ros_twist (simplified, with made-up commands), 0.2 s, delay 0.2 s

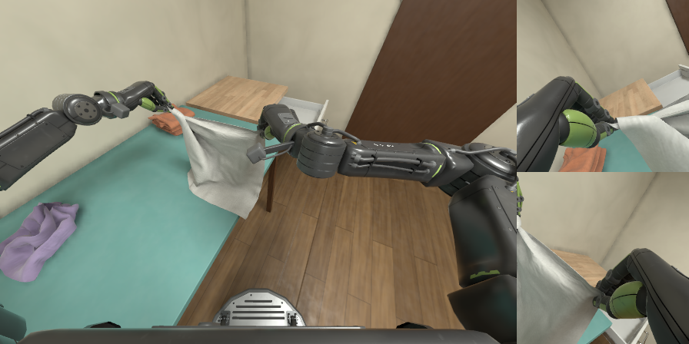R 497 -9 1076, 56 30 -78, 77 17 62, 0, tips 14 41 125, 21 51 126, 4 52 126, -12 47 121, -28 49 109. L 638 298 1073, 52 -36 -78, -75 25 -62, 0, tips 15 -42 125, 21 -51 126, 4 -49 127, -13 -47 122, -28 -49 109. Base. Head 0 48. Camera 102 2 1353, 67 0 -74, 0 -100 0

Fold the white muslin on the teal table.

right_twist: {linear: {x: 0.075, y: -0.035, z: -0.069}, angular: {x: 0.04, y: -0.10, z: 0.00}}
right_gripper: {position: 0.000}
right_thumb: {thumb_x: 0.000, thumb_y: 0.000, thumb_z: 0.000}
right_index: {index_x: 0.000, index_y: 0.000, index_z: 0.000}
right_middle: {middle_x: 0.000, middle_y: 0.000, middle_z: 0.000}
right_ring: {ring_x: 0.000, ring_y: 0.000, ring_z: 0.000}
right_little: {little_x: 0.000, little_y: 0.000, little_z: 0.000}
left_twist: {linear: {x: 0.074, y: -0.036, z: -0.069}, angular: {x: -0.05, y: -0.12, z: 0.04}}
left_gripper: {position: 0.000}
left_thumb: {thumb_x: 0.000, thumb_y: 0.000, thumb_z: 0.000}
left_index: {index_x: 0.000, index_y: 0.000, index_z: 0.000}
left_middle: {middle_x: 0.000, middle_y: 0.000, middle_z: 0.000}
left_ring: {ring_x: 0.000, ring_y: 0.000, ring_z: 0.000}
left_little: {little_x: 0.000, little_y: 0.000, little_z: 0.000}
cmd_vel: {linear: {x: 0.000, y: 0.000}, angular: {z: 0.00}}
head: {pan: 0.00, tilt: 0.00}
